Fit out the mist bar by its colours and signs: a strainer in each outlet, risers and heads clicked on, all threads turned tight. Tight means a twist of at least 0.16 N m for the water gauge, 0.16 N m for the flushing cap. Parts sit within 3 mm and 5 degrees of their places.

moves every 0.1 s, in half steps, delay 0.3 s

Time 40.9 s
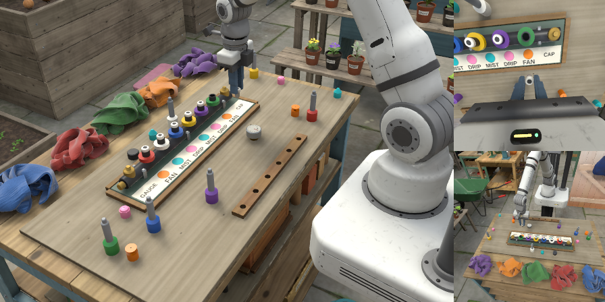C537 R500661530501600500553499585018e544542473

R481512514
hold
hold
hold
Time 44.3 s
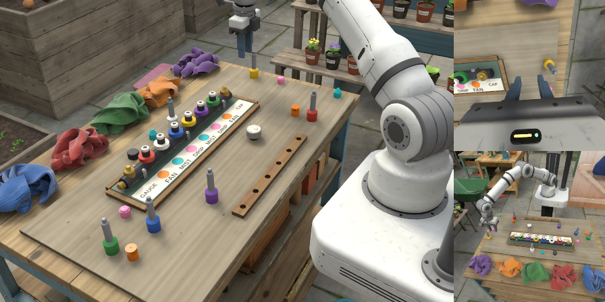C537 R511661586500600499553501585034e547574506

hold
hold
hold
hold
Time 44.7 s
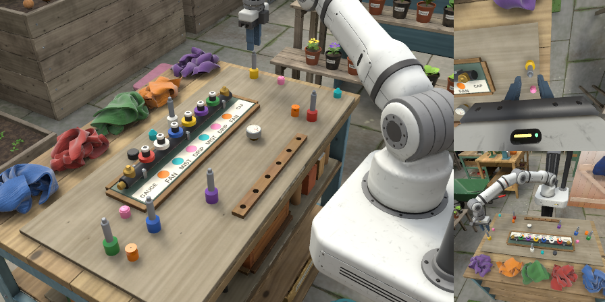C537 R517661597500600499553501585034e550585512

R500500500
R500508500
R500522502
R500538504
R500548502
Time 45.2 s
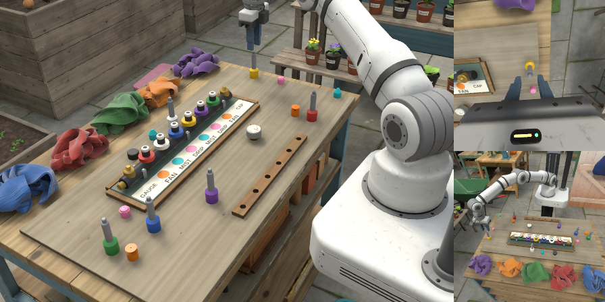C537 R517661597500600499553500585034e550585512

R500546500
R500536500502498500500
R500522500
R500510500500500500500
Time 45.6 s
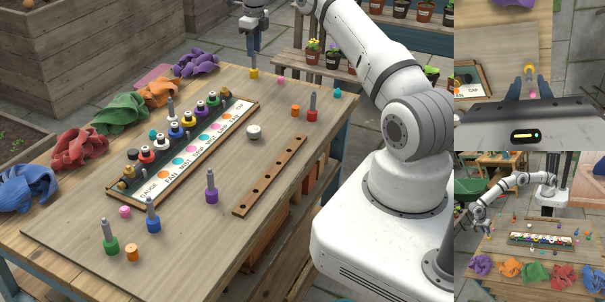C537 R517668597500600499553500585034e549588513

R500502500
hold
R500498500500500500466
hold
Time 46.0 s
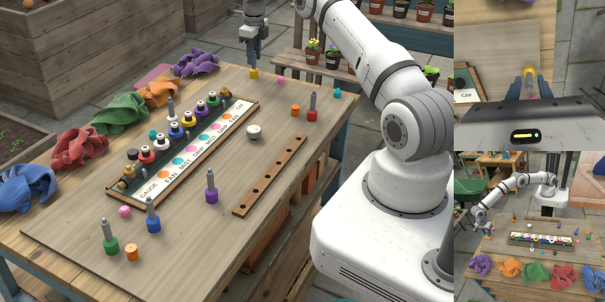C537 R517674597500600500552500585034e549590514

hold
hold
hold
hold
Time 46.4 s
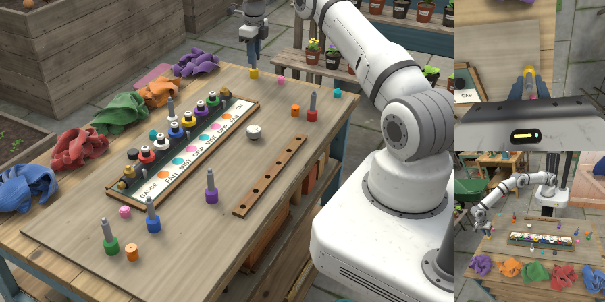C537 R517674598500600500552500585022e549591514

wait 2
R500476496
R497452492
R488436477
R478434462
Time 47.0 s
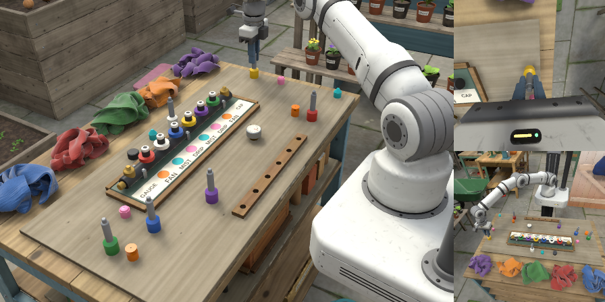C537 R517674598500600500552500585015e549591514

R467438443
R459446427
R454458418
R452468414
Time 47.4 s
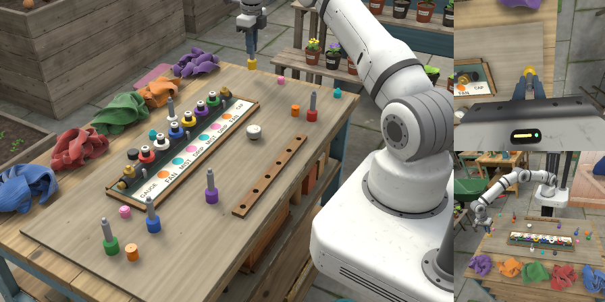C537 R514662593500600500552500585015e549580509

R450478412
R450484412
R450488412
R449490410
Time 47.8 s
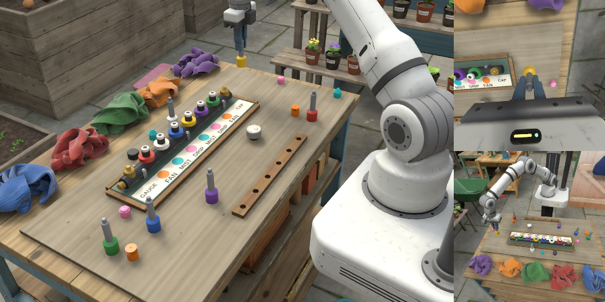C537 R506653578501600500552500585015e545563497

R449494410
R447496410
R447498410
R449500410
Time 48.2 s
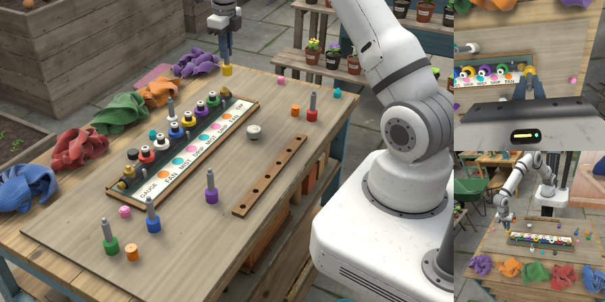C537 R494650557501600500552499585015e542553486

R449498410
R448500412
R448500414
R454502420498500500500
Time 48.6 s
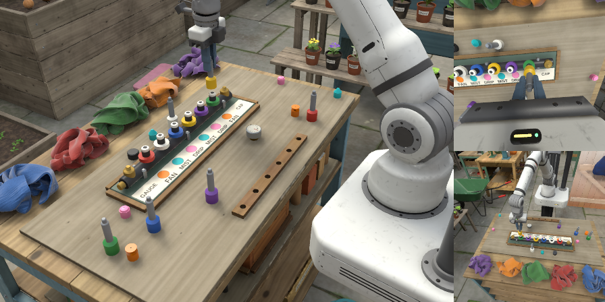C537 R482649537501600500552499585015e538547475

R466508439
R478514462
R490512483
R498504496
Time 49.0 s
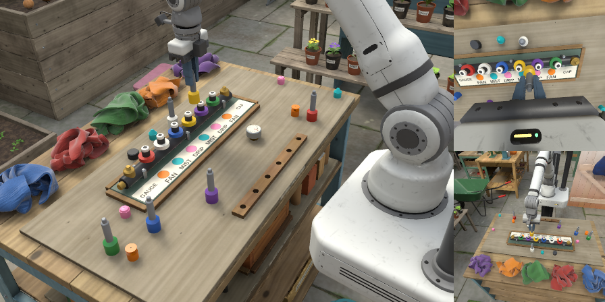C537 R472650519501600500552499585015e534544466

hold
hold
R498504502
R498510502
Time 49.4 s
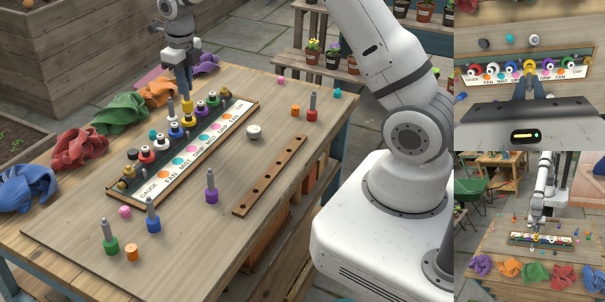C537 R469652513501600500552500585015e532544464

R498514502
R500516500
R500524500
R500534500
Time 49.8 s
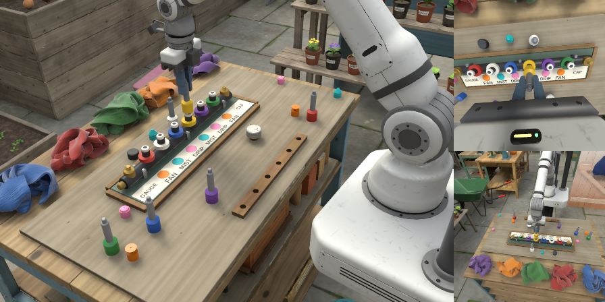C537 R468653514501600500552500585015e531545465

R500532500
R500524500
R500526500
R500532500
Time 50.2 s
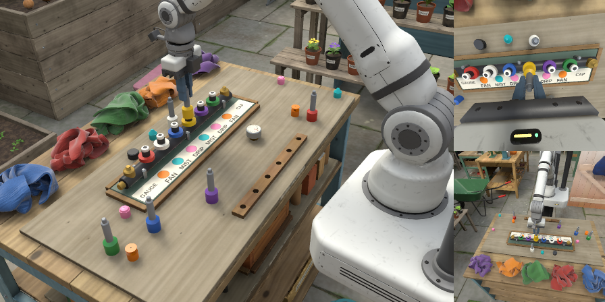C537 R468658514501600499552500585015e529547466

R500534500
R500530500
R500514500
R500498500
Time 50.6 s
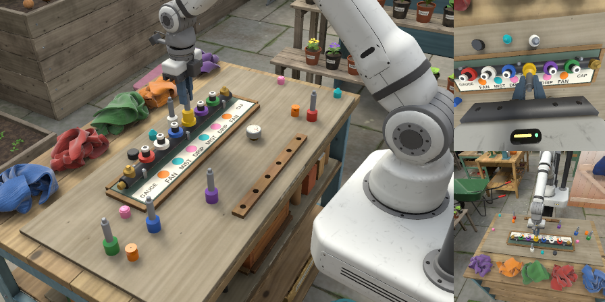C537 R468660514500600500552500585015e529548467

R500496500
hold
hold
R500494500500500500519
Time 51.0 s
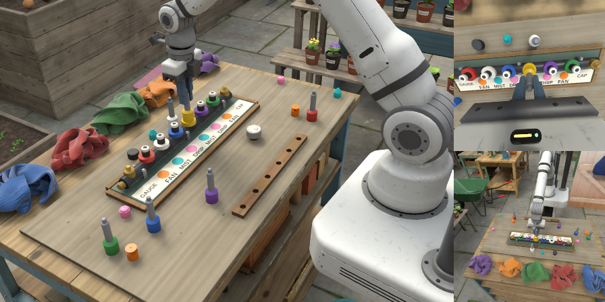C537 R468660514500600500552500585015e529548466

hold
hold
hold
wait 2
R502490500
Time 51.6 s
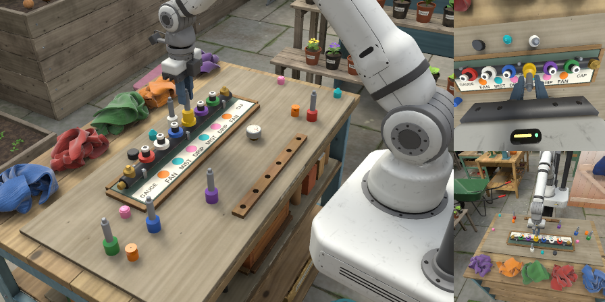C537 R468659514500600500552500585025e529547466

R502470500
R498450502
R495436507
R486444517
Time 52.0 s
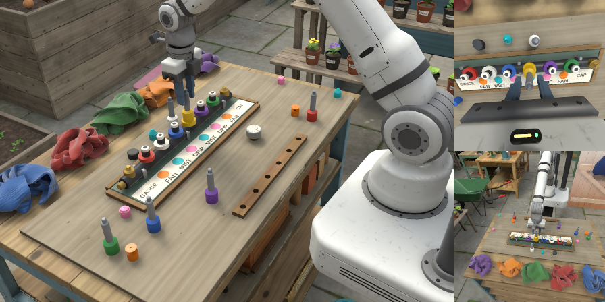C537 R468658514500600500552500585034e530547466

R473464531
R460494544
R452520551
R458544544
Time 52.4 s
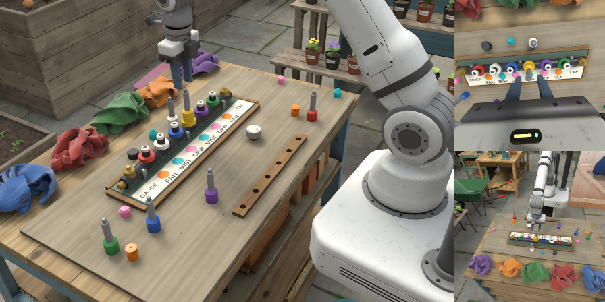C537 R467646516500600500552500585034e532544465

R471564531500500500500
R484566518
R493552509
R498530502
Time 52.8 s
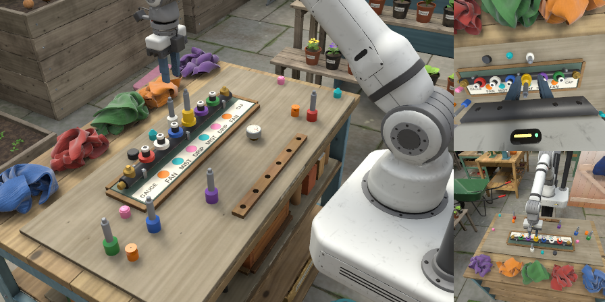C537 R458650525501600500552500585034e525554471

R500512500
hold
hold
R500514498
